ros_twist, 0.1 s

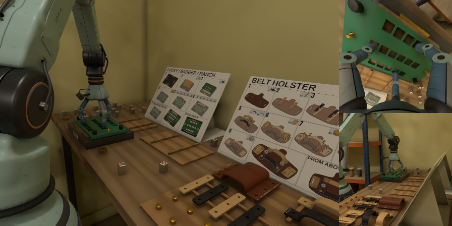R 257 396 64, 0 1 -100, -1 100 1, 97, tips 0 -56 146, 49 28 147, -49 28 146. Base. Camera -19 -447 337, 59 76 -27, 80 -60 3

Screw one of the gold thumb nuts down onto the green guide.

twist: {linear: {x: -0.032, y: -0.123, z: 0.145}, angular: {x: 0.00, y: 0.00, z: 1.12}}
gripper: {position: 0.081}
thumb: {thumb_x: 0.000, thumb_y: 0.000, thumb_z: 0.000}
index: {index_x: 0.000, index_y: 0.000, index_z: 0.000}
middle: {middle_x: 0.000, middle_y: 0.000, middle_z: 0.000}
cmd_vel: {linear: {x: 0.000, y: 0.000}, angular: {z: 0.00}}
